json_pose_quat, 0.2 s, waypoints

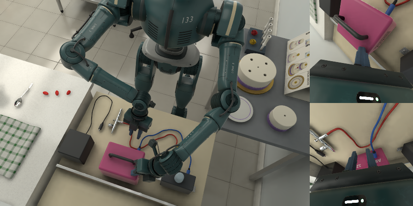R 468 -42 77, 31 -5 -95, 20 98 1, 27. L 639 10 130, 14 -58 -80, -18 78 -60, 0. Base. Camera 827 100 1071, -47 -9 -88, -26 96 4
{"right": {"position": [0.468, -0.042, 0.077], "rotation": [0.160, 0.099, 0.982, -0.012], "gripper": 0.027}, "left": {"position": [0.639, 0.010, 0.130], "rotation": [0.039, -0.109, 0.943, -0.311], "gripper": 0.000}, "base": [0.000, 0.000, 0.000]}

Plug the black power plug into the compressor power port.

{"right": {"position": [0.460, -0.064, 0.077], "rotation": [0.113, 0.247, 0.962, -0.025]}, "left": {"position": [0.640, 0.010, 0.126], "rotation": [0.041, -0.110, 0.943, -0.310]}}
